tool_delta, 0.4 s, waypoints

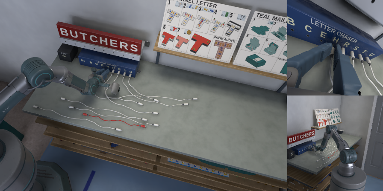R -162 1215 1023, 34 35 87, 94 -17 -30, 10. Base. Camera 1255, 6 82 57, 100 -7 0

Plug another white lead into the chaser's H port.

R504499509500500500490 B500500500
